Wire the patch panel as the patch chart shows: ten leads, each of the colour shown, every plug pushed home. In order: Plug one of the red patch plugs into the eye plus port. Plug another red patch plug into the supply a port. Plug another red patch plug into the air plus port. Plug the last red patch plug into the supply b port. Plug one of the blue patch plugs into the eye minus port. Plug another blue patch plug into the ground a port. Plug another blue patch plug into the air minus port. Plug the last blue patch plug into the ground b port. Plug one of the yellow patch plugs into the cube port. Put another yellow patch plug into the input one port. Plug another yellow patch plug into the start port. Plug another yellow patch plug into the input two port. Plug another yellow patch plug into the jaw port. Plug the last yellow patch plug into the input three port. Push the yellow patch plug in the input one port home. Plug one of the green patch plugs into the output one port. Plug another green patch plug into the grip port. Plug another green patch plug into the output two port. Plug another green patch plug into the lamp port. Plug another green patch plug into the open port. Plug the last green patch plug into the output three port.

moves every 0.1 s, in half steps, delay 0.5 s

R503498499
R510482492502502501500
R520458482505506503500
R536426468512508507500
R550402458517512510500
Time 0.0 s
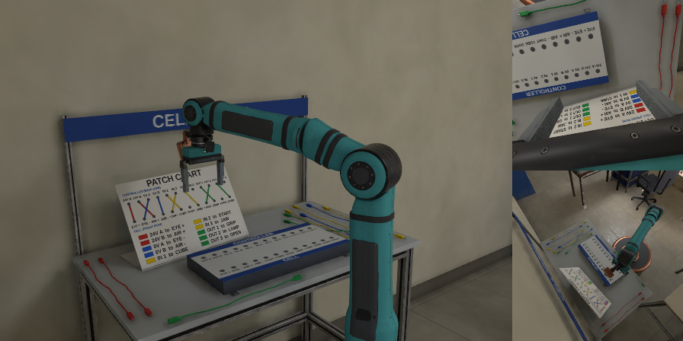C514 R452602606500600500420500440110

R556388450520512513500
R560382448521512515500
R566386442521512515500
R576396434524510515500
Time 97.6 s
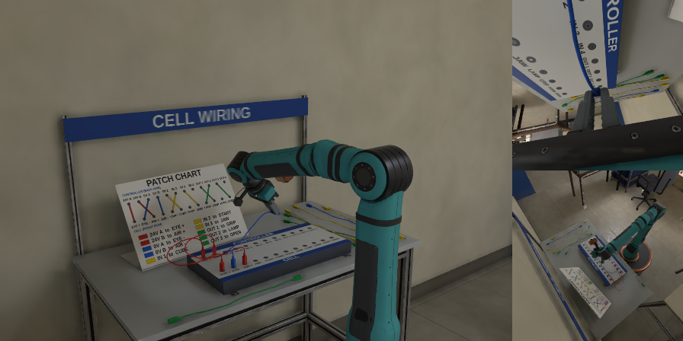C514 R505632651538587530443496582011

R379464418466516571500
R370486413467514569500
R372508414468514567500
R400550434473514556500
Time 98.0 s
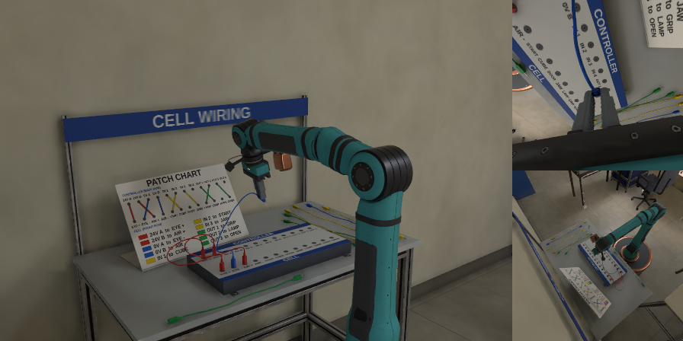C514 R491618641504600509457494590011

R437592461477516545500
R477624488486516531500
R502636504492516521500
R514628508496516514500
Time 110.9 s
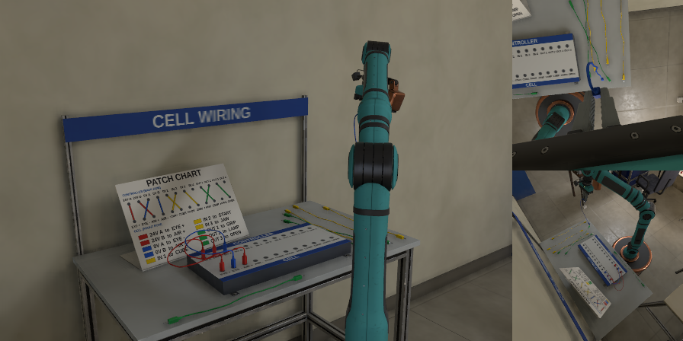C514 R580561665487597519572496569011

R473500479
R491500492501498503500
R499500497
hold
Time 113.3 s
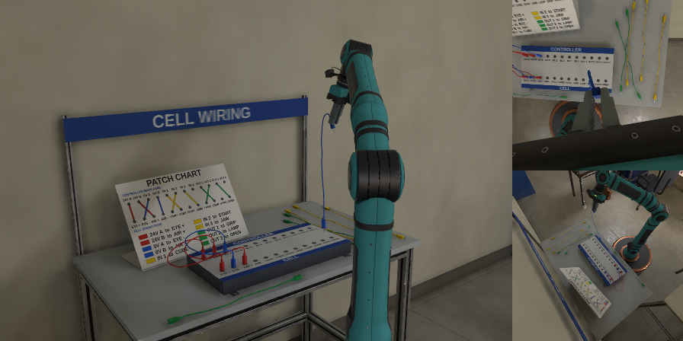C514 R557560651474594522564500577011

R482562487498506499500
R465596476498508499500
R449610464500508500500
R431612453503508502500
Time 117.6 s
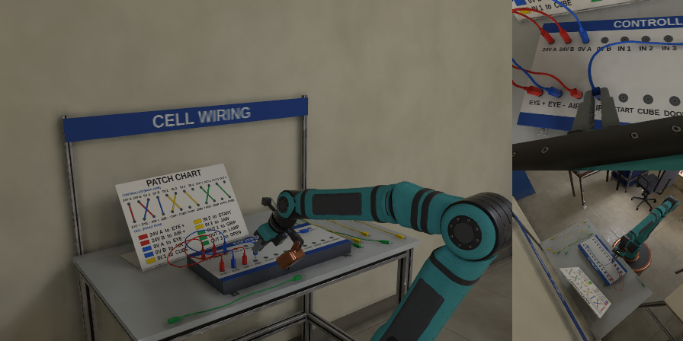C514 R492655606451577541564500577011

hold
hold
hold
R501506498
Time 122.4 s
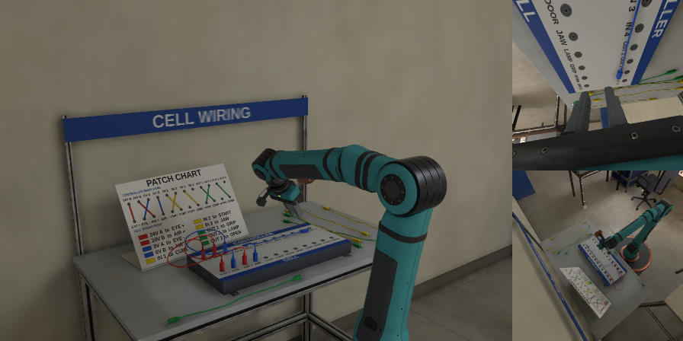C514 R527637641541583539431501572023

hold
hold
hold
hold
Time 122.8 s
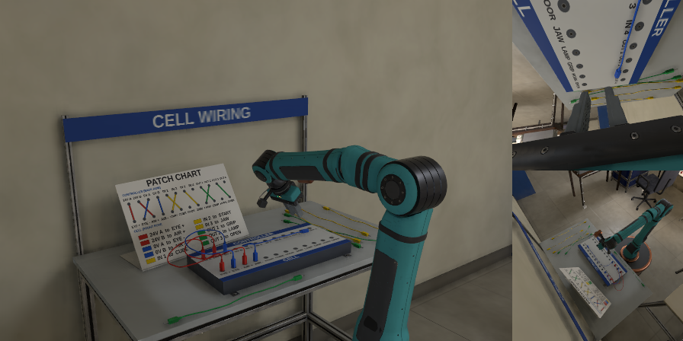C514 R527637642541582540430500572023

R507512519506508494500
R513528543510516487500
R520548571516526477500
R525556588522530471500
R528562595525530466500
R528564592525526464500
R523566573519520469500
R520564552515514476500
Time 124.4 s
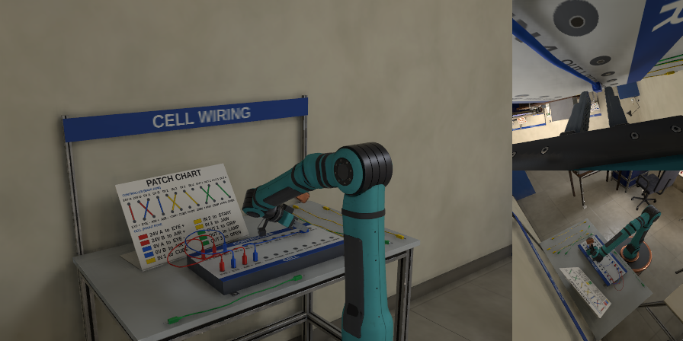C514 R535660667573555540452500588023

hold
hold
hold
hold
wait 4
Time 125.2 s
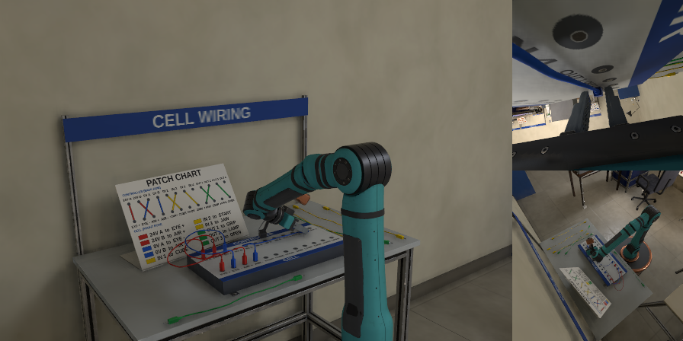C514 R535661667573555540452500588023

hold
R498480496498504503500
R493458493496508507500
R483430485492514516500
R472412476489518529500
R455396466485522543500
R439386458481522554500
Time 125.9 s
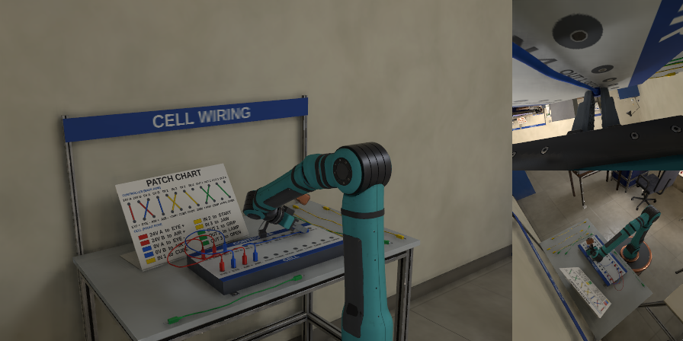C514 R535660667573556539453500588011

R424384451479520565500
R417384449479516572500
R409388446482512576500
R404394443483508577500
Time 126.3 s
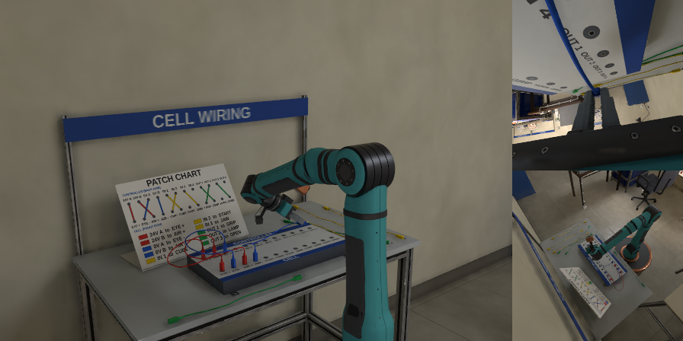C514 R531647664568567529461499592011

R392412438481506577500
R380430431481502577500
R367452423479500576500
R358472418480500575500
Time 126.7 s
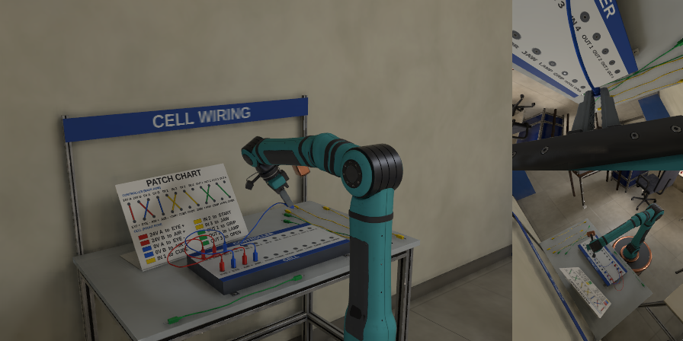C514 R516626655534593513472497596011

R355492415479498572500
R363512418481498566500
R395552438483500555500
R436594463485504540500
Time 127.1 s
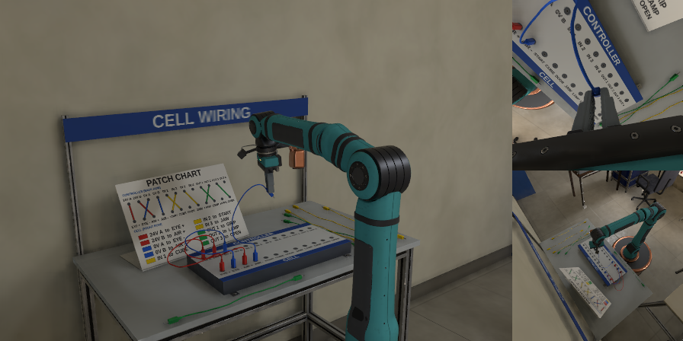C514 R499616645497600503475496597011

R475626487489506529500
R501638503494508517500
R514630508497508512500
R515614507498508508500
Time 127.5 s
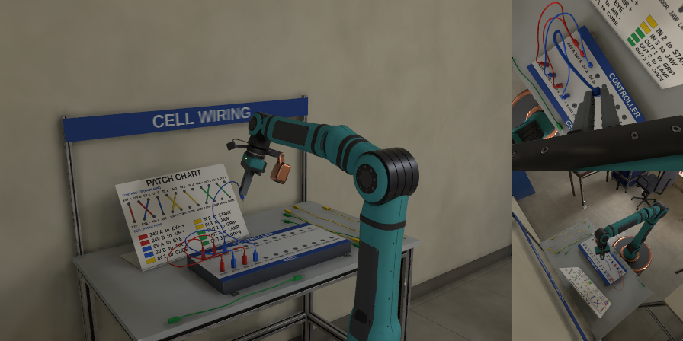C514 R475619631458590491476498597011

R511590505500508504500
R508566502501506503500
R504538500
R503518499
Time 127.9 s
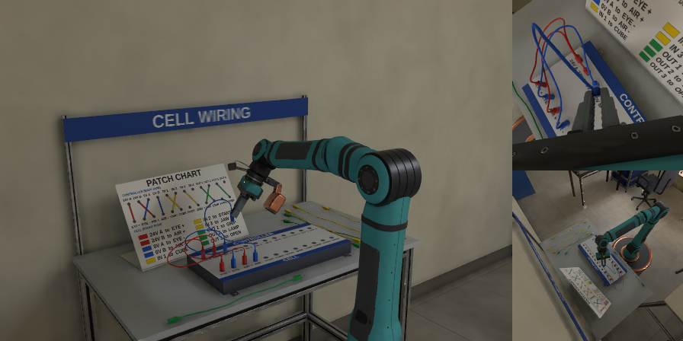C514 R473639631448585489479500598011

hold
hold
hold
R501506498
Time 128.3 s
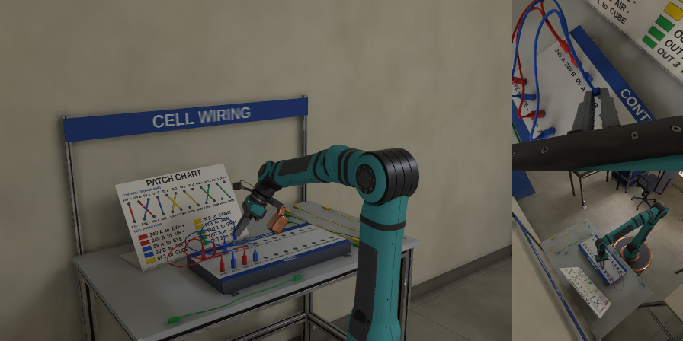C514 R475652632446583491483500598011

R501514498
R501518498
R501516498
R501514498
R501512498
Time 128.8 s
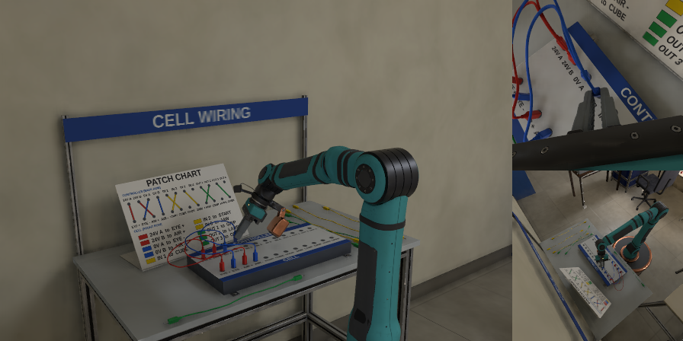C514 R475653632446583491483500598011

R501510498
hold
hold
hold
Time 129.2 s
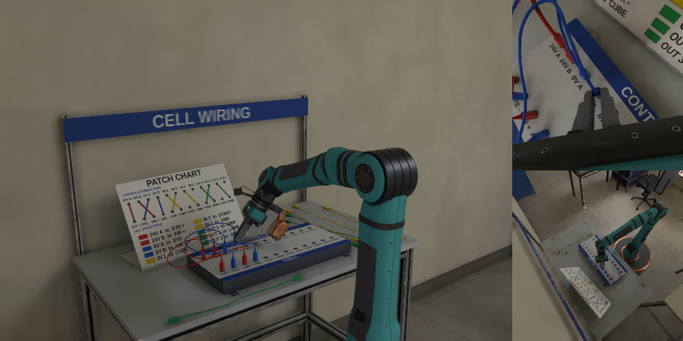C514 R475656632446583491483500598011

R501506498
R501512498
R501516498
R501520498
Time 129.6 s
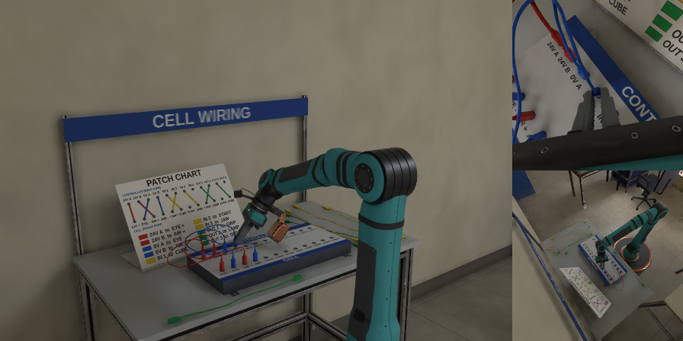C514 R475657632445583491483500598011

hold
R501512498
hold
hold
R501502498
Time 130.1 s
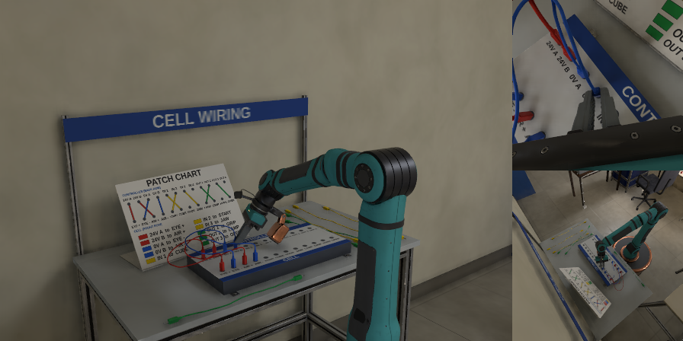C514 R475658632445583491483500598011

R501496498
hold
R501494498
hold
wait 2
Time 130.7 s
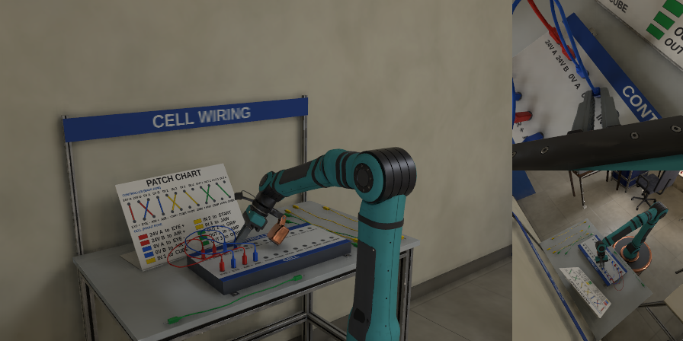C514 R475659632445583490483500598011

R501496498500500500515
R501498498500500500512
hold
hold
hold
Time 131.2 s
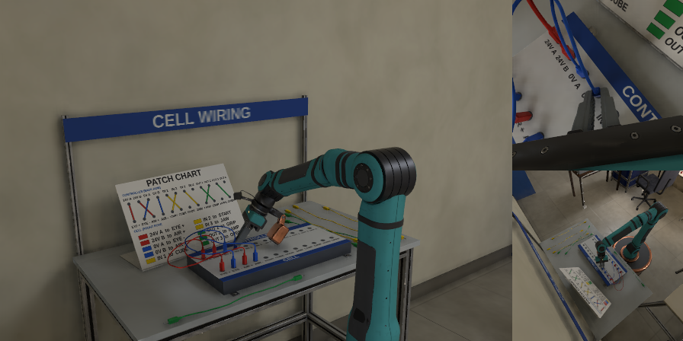C514 R475659632446584491483500598011

hold
R512476500
R524450503
R540416508501502498500
R554396515501506494500
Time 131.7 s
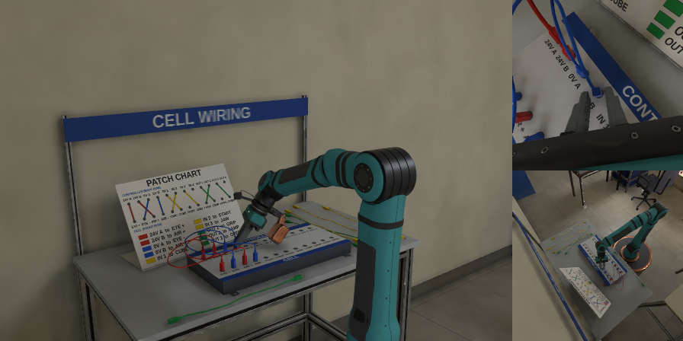C514 R475659632446584491483500598023

R579392528502512485500
R601398541503518476500
R625418553504526467500
R639436560501530461500
R649458563499534455500
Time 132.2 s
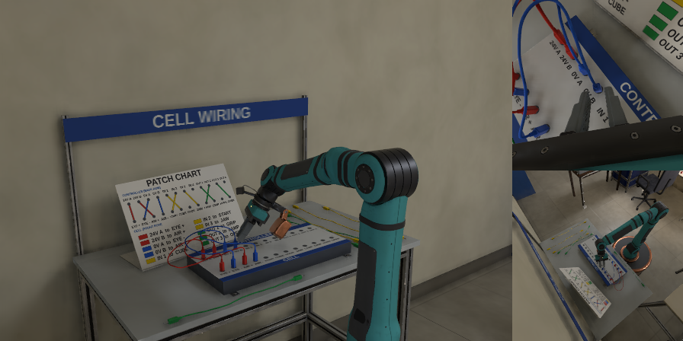C514 R479650633446584491483500599023

R655474565495538450500
R661488563492540448500
R663496560489542446500
R665500559487544445500
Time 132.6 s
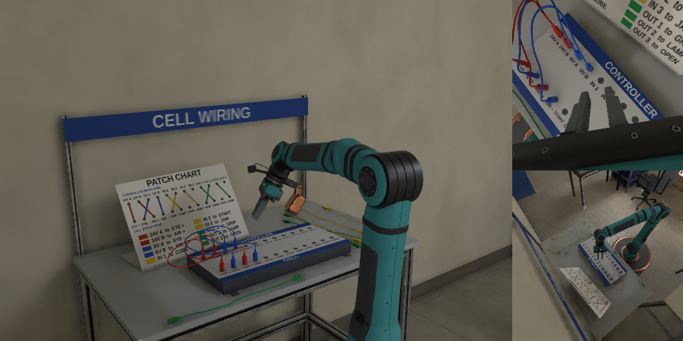C514 R496634640458591498494500600023

R664502558485544444500
R663508556482546445500
R660518554480546448500
R649542547477546450500
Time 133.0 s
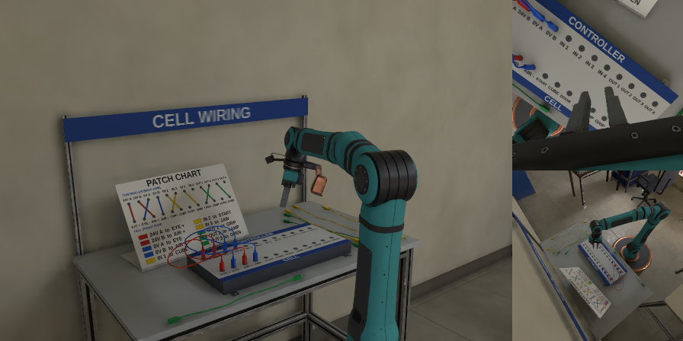C514 R522630651484599501516502599023

R636568542473544453500
R619592536471540456500
R605604532472536462500
R586598527476530471500
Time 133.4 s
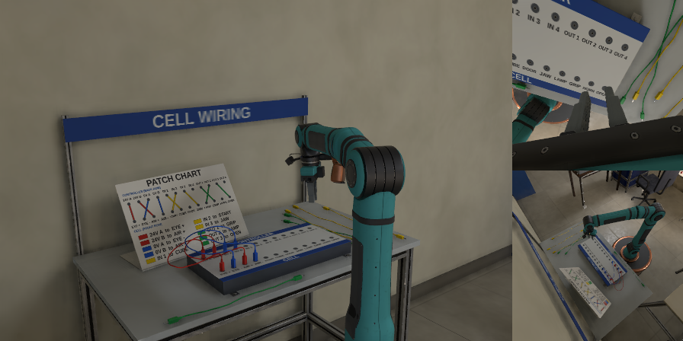C514 R552631662517598490544501590023

R567582520483522478500
R542552512490512487500
hold
R507506500
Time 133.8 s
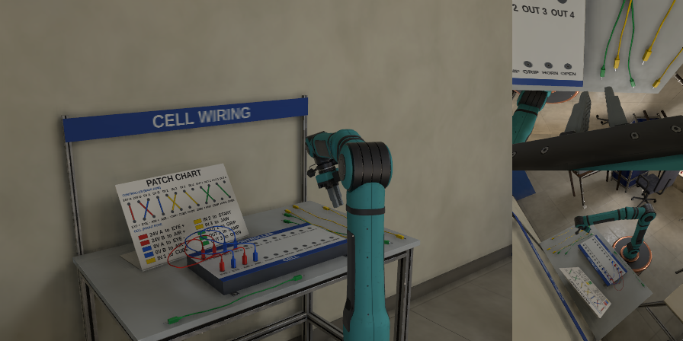C514 R573645669535588469565501576023

hold
R501500498
hold
hold
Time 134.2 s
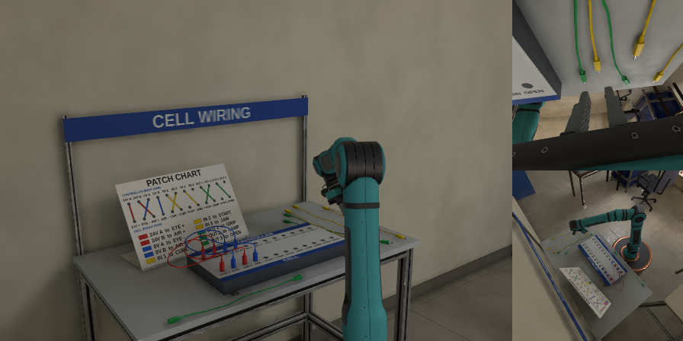C514 R582656672540582459572500569023

hold
R498496496
hold
hold
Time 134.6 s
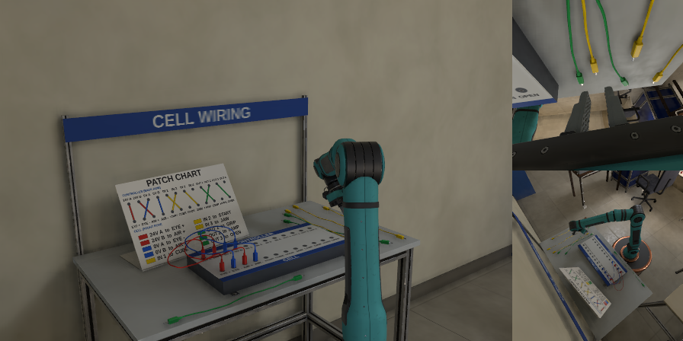C514 R582656672540582459572500569023

hold
hold
R501518498489502491500
R505540496479504480500
R506564494470506472500
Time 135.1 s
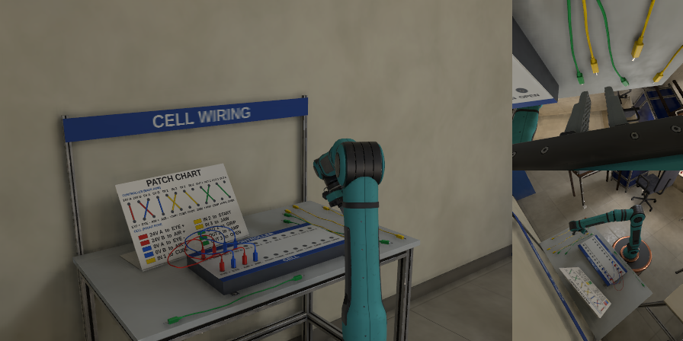C514 R582656672540582459572500569023

R508570491470506472500
R508564486478504479500
R507550488
R505530491
hold
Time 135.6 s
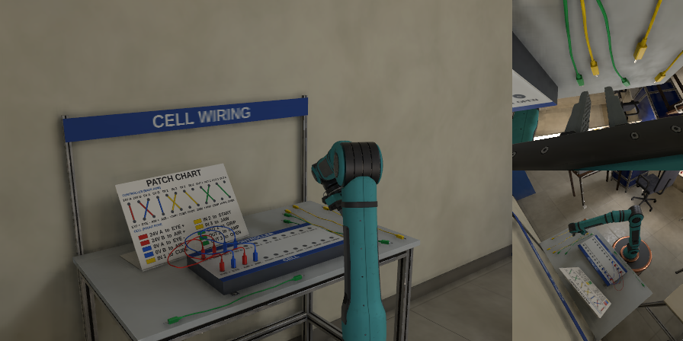C514 R583662672546574451573500568023

hold
hold
hold
R499498497500500500477
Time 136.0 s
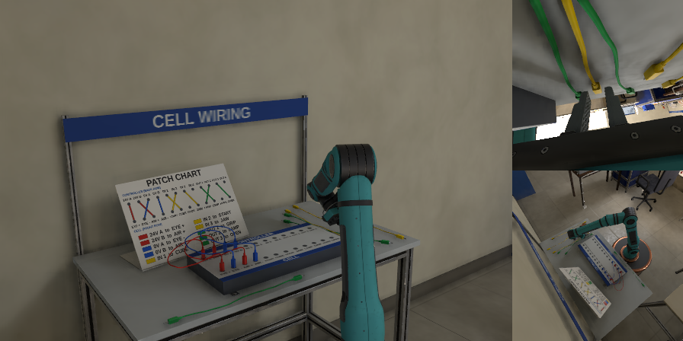C514 R584672671551564443574500567023

hold
hold
hold
hold
hold
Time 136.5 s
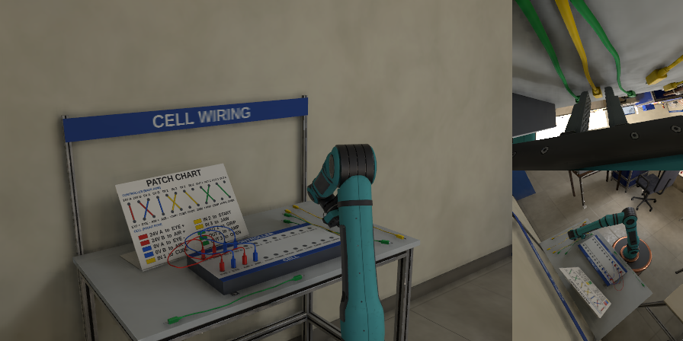C514 R584672671551564443574500567011

R501478498503502502500
R502456497504502505500
R503424495509502508500
R502402492513504510500
R502380492518506516500
R504366490523508519500
R505356489529510522500
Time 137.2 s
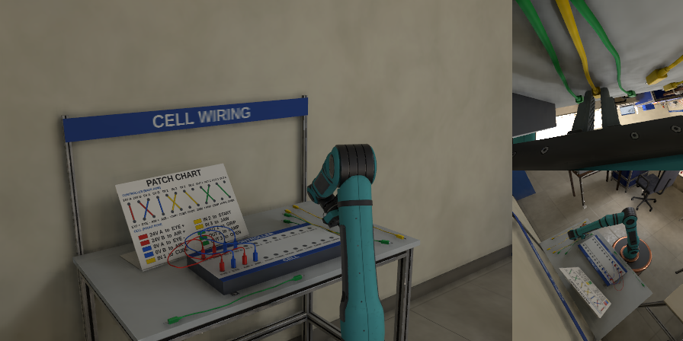C514 R584670671550565443575500566011

R507352488530512523500
R507352488534512525500
R507354488536512525500
R506352487538512526500
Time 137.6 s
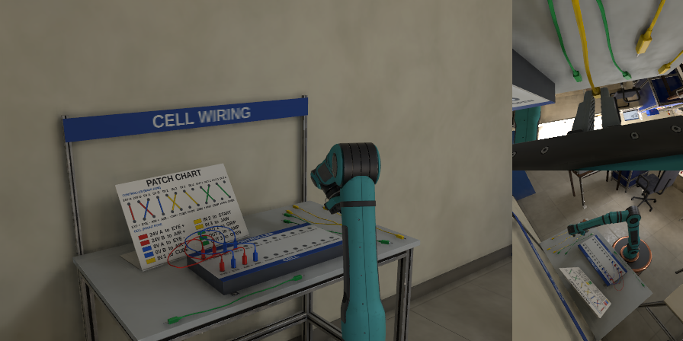C514 R585652670543574448577500564011

R506352487538510526500
R505352489541510525500
R506350490543510526500
R504350490544508524500
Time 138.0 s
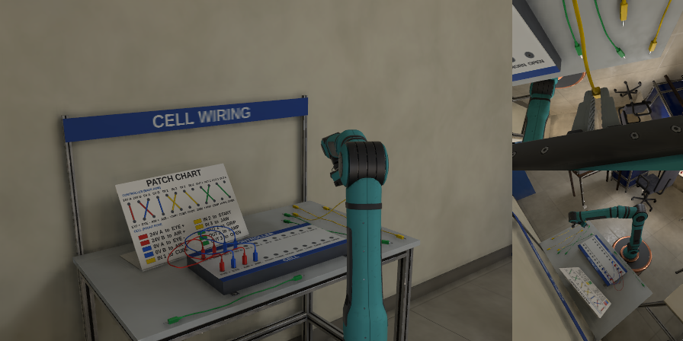C514 R586630669530586459580500559011

R503348488545506523500
R492350486546502521500
R478352482546500521500
R449366476541494521500
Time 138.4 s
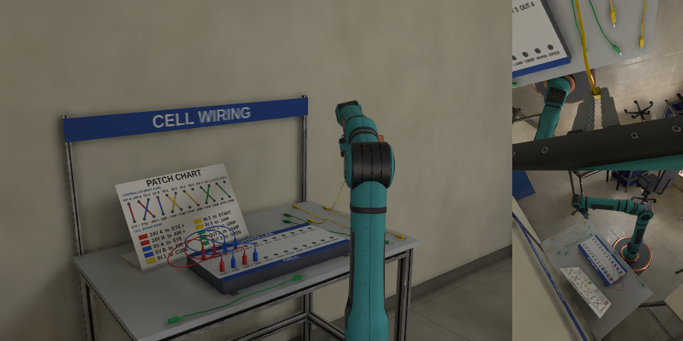C514 R587606667514597479584500554011

R417386470537488520500
R387418463530482521500
R374446457522480521500
R381470457513480517500
